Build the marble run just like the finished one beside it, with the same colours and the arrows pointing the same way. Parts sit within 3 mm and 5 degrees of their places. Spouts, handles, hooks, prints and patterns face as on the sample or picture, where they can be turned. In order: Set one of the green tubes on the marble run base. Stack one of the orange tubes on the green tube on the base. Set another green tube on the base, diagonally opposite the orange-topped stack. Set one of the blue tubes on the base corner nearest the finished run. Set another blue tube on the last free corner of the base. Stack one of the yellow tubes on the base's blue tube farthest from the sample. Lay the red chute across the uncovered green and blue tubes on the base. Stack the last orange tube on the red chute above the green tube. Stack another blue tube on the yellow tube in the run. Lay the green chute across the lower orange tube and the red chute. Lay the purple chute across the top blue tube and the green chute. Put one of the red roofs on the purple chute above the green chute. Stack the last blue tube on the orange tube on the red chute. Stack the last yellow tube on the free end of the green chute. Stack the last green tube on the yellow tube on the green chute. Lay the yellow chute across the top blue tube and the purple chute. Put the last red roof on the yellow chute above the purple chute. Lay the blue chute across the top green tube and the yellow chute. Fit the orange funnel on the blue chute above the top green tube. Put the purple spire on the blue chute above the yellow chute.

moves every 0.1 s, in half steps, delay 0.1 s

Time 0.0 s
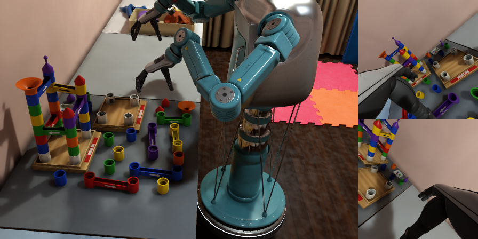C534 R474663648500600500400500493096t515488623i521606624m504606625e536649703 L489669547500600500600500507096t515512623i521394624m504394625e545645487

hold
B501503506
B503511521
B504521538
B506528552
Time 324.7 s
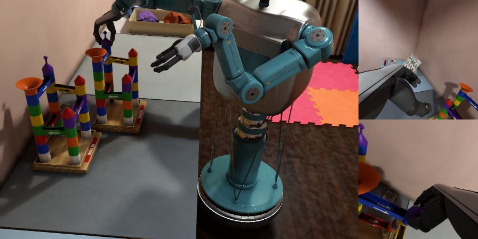C534 R435652606499600495405501532029t516524624i522567625m503568625e473625670 L493625511417554508513505599056t515489624i521418625m504418625e572664543

R499502502t500499500i500501500m501500500
Rt500499500i500501500m500501500
R502502501t500499500i500502500m500502500
Rt500498500i500503500m500503500
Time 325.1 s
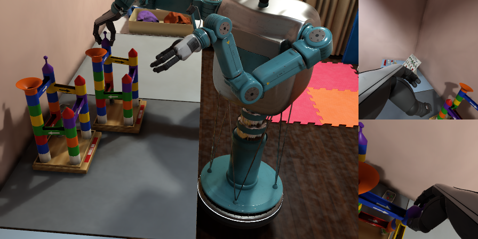C534 R434652607500600496405501532034t516521624i522570625m504570625e473625669 L493625511417555508513505599056t515489624i521418625m504418625e572664543

Rt499492500i500510500m500509500
Rt499490500i499513500m500512500
Ri499510500
Rt500496500
Rt500499500
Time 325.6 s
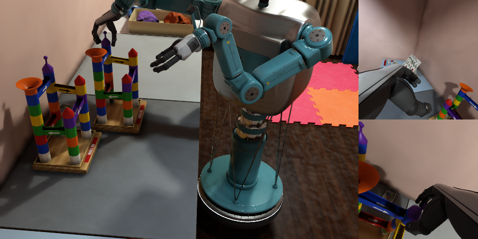C534 R435652607500600496405501532054t515512624i521582625m504581625e473625670 L493625511417555508513505599056t515489624i521418625m504418625e572664543

R500494500
R500476500
R501456498
R507436498500498500500
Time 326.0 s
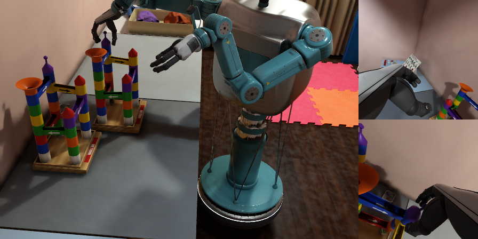C534 R434650607500600496405501532057t515511624i521583625m504582625e473624669 L493625511417555508513505599056t515489624i521418625m504418625e572664543

R517426498500494500500e499460492
R539428494500490500500e509440504 Le498500499
R559436492500484500500e514436511
R574454485500478500500e513454512
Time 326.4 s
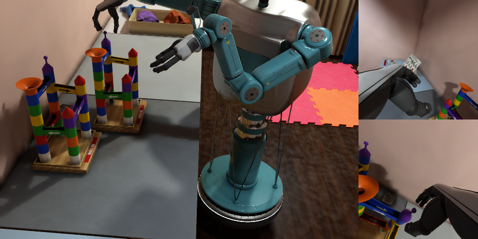C534 R439636606500600495404501528057t515511624i521583625m504583625e473616668 L493625510417555508513505599056t515489624i521418625m504418625e571664543

R574472478500472500500e508472503
R562488467500470500500e500488493
R550496460500470500500e498490489
R540500460501474498500e499486482
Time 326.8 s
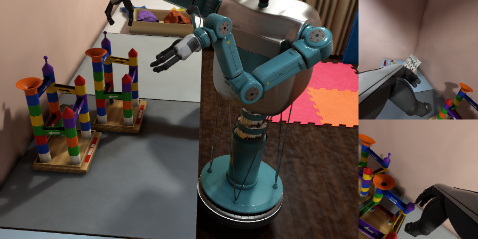C534 R453629601500600495400501509057t515511624i521583625m504583625e475609668 L493625511417554508513505599056t515489624i521418625m504418625e571663543

R532498461501478498500e497488480
R524496471498486499500
R517496480498492499500
R508500489
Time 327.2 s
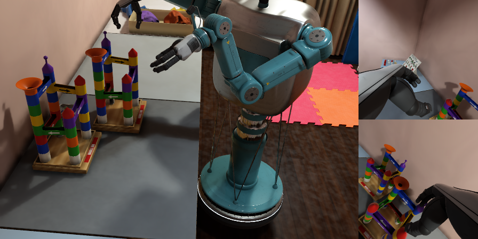C534 R460628594501600496400501494057t515511624i521583625m504583625e474607665 L493625510417555508513505599056t515489624i521418625m504418625e571664543

R502500494
R501500498
hold
hold
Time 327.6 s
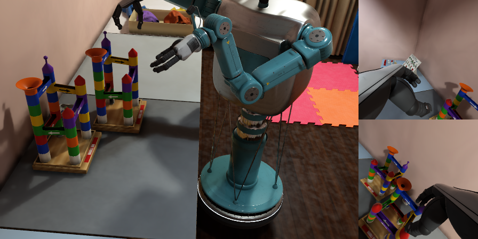C534 R462628592502600496400501492057t515511624i521583625m504583625e474607663 L493625511417555508513505599056t515489624i521418625m504418625e571664543

hold
hold
hold
hold
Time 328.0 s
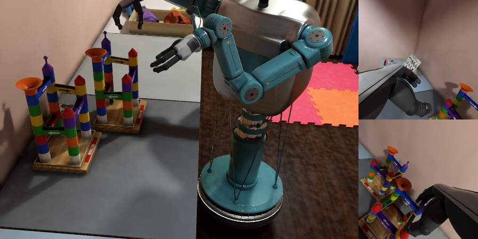C534 R462628592502600496400501492057t515511624i521583625m504583625e474607663 L493625511417555508513505599056t515489624i521418625m504418625e571664543

hold
hold
hold
hold
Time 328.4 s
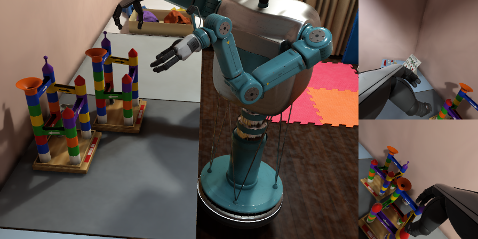C534 R462628592502600496400501492057t515511624i521583625m504583625e474607663 L493625511417555508513505599056t515489624i521418625m504418625e571664543

done
